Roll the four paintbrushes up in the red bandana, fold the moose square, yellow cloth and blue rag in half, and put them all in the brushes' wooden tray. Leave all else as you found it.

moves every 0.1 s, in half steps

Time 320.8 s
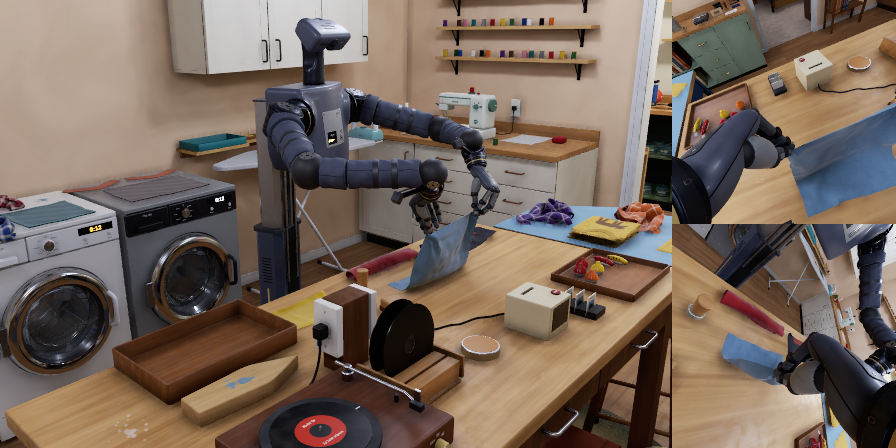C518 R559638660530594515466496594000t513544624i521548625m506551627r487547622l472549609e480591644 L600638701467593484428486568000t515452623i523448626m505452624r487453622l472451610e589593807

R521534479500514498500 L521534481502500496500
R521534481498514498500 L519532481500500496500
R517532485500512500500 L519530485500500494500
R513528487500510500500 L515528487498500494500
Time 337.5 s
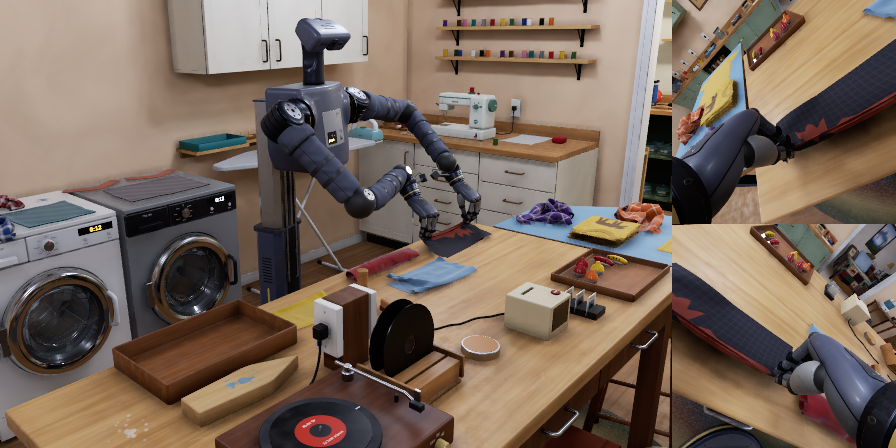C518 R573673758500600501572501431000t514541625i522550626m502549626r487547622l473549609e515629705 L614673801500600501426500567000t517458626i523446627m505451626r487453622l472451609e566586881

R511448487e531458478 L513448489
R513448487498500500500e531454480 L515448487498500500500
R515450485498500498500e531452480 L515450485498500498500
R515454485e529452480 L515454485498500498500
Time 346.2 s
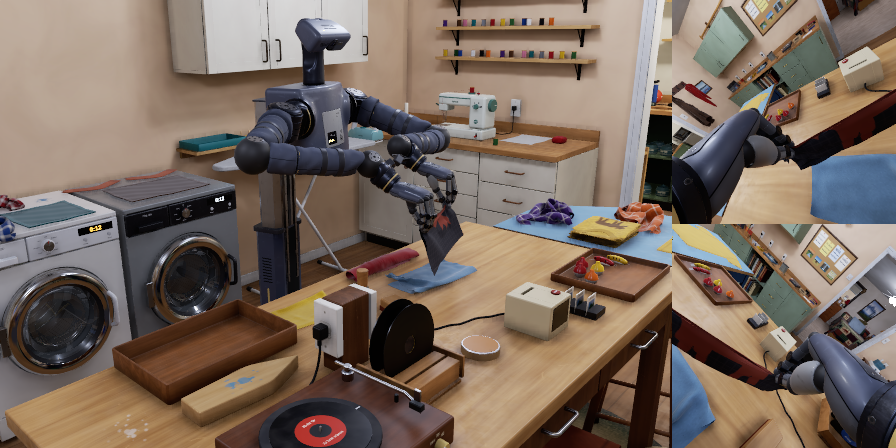C518 R556631650525596490590473464000t514542625i522549625m502549626r487547622l473549609e445580640 L578632705525596490410527535000t517458626i523446627m505451626r487453622l472451609e582598789

R487500447498494496500 L475500453498494496500
R489500453498494496500 L478500459498496496500
R488500459 L480500463498496496500
R490500465500498498500 L484500469498496498500
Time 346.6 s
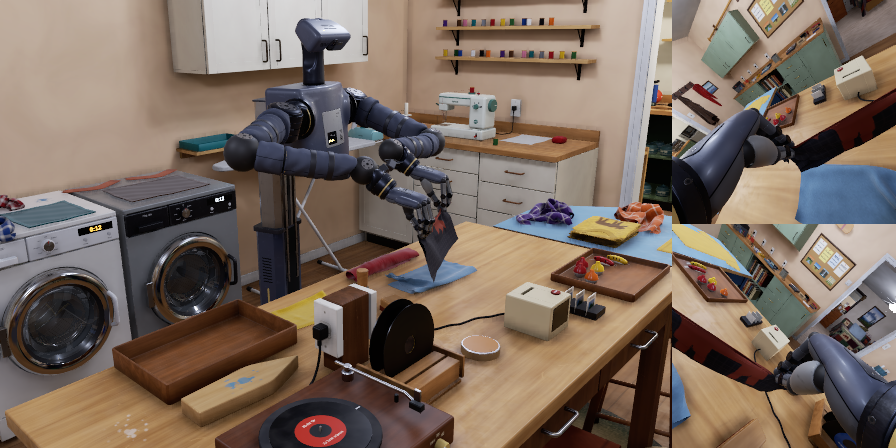C518 R553632639528596491590471468000t514542625i522549625m502549626r487547622l473549609e439578641 L573631695528595491410530531000t517458626i523446627m505451626r487453622l472451609e576599778

R494500472498496498500 L487500475500496498500e483494473
R495500480 L491500481e487494479
R497498486500498498500 L493500488e491496485
R498498494 L496500494498500500500
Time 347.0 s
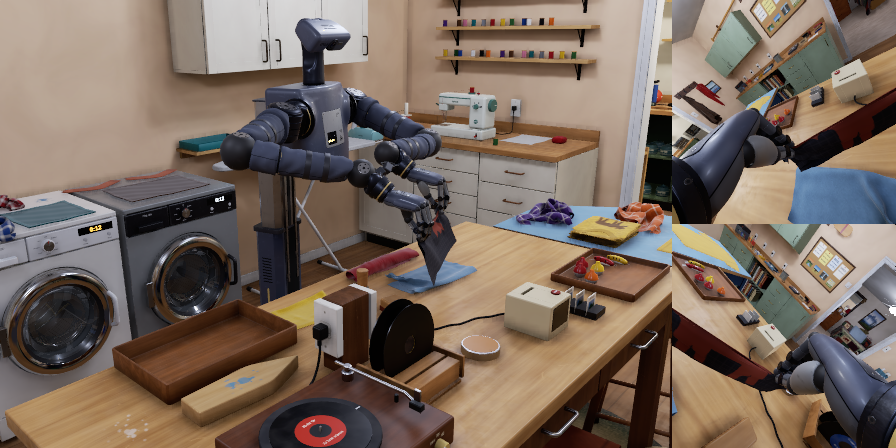C518 R552632634529595491591469471000t514542625i521549625m502549626r487547622l473549609e437577642 L570632690529595491410531530000t517458626i523446627m505451626r487453622l472451609e573598773

hold
hold
hold
hold
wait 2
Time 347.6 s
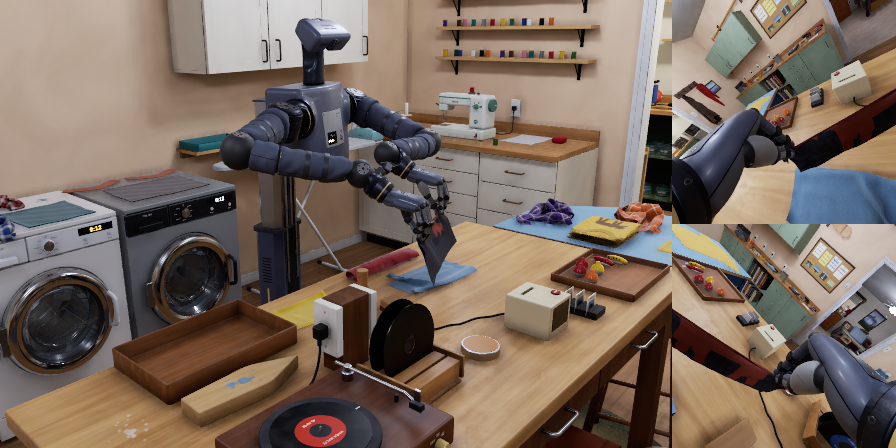C518 R552632634529595491591469471000t514542625i521549625m502549626r487547622l473549609e437577642 L570632690530595491410531529000t517458626i523446627m505451626r487453622l472451609e573598773

hold
B500500499
B500500496
B500500491
B499500485
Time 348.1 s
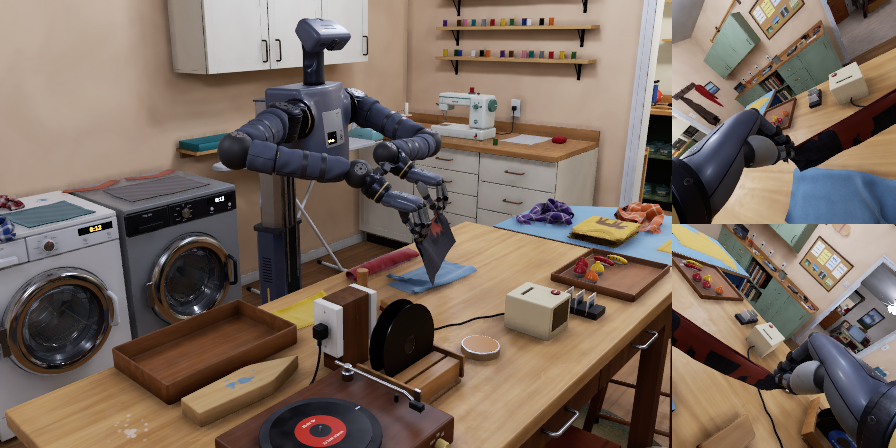C518 R549632632529595490590469469000t514542625i521549625m502549626r487547622l473549609e435577642 L569632688529595490410531531000t517458626i523446627m505451626r487453622l472451609e572598772

B499500479
B499500473
R498500500 L498500500 B499500468
R498500498 L498500498 B498500463
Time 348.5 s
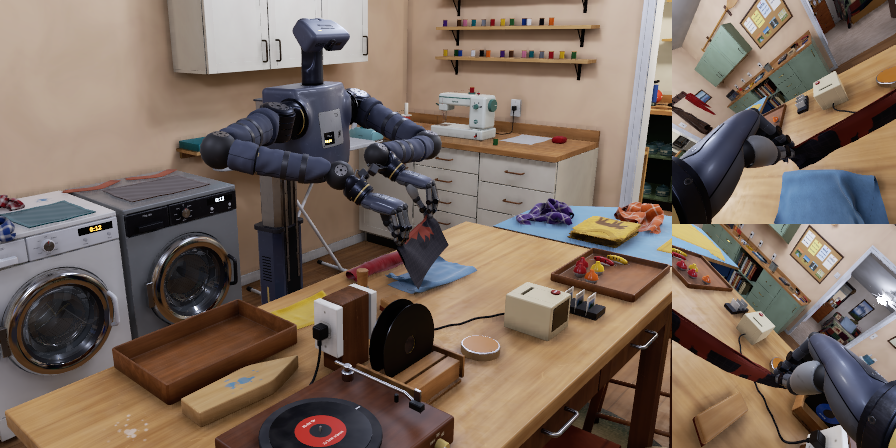C518 R535632626528595488587469461000t514542625i522549625m502549626r487547622l473549609e424577645 L560632680528595487413531539000t517458626i523446627m505451626r487453622l472451609e571598764

B498500458
B498500452
B498500447
R498500502 B498500443
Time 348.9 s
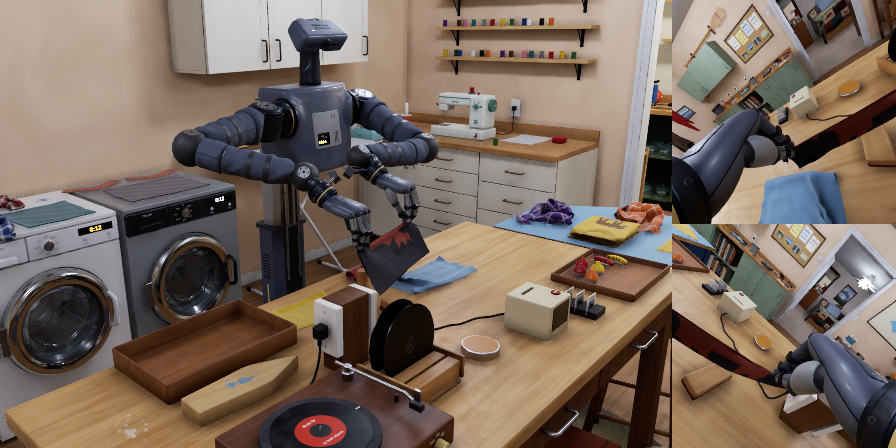C518 R510632618526595484580469448000t514542625i522549625m502549626r487547622l473549609e404577654 L543632667526595483420531552000t517458626i523446627m505451626r487453622l472451609e567598749

R498500502500502500500 B498500440
B497500436
B497500432
R498498502 L498498502 B497500428
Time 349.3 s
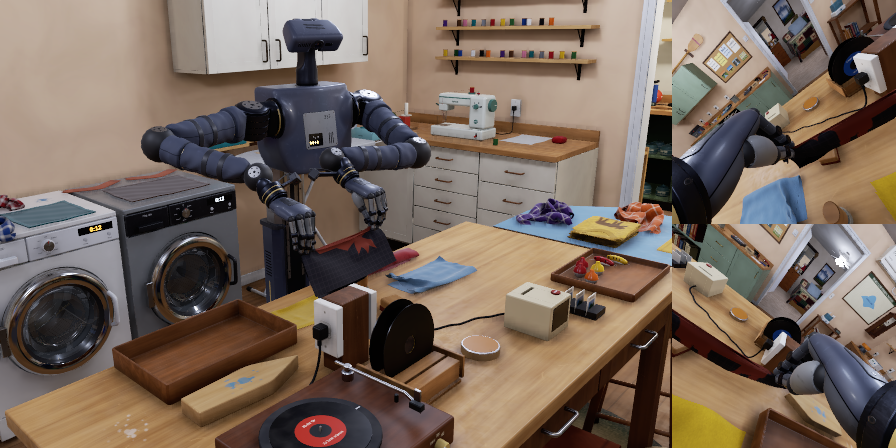C518 R475632614522595479567469433000t514542625i522549625m502549626r487547622l473549609e379577670 L518632655522595478432531567000t517458626i523446627m505451626r487453622l472451609e558598731

B497500425
B497500423
B497500421
L500500502 B496500419
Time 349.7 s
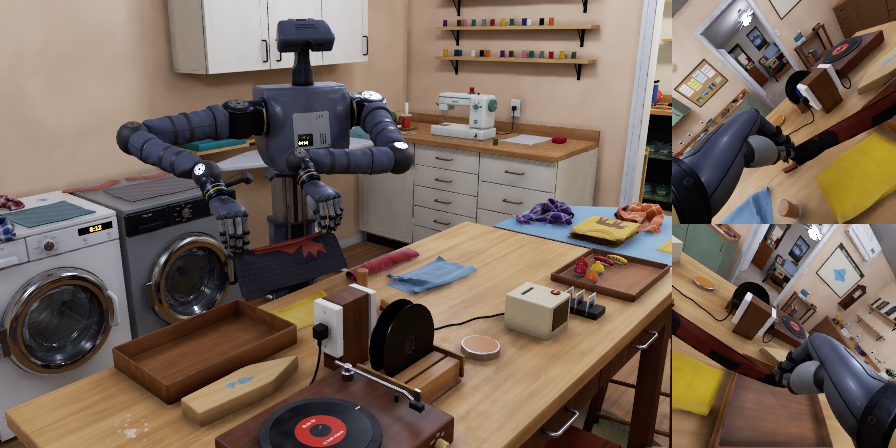C518 R434632617516595474549469419000t514543624i522549625m502549626r487547622l473549609e355577695 L485632648516595474450531581000t517458626i523446627m505451626r487453622l472451609e543598712

B496500418
B496500417
B497500416
B497500416
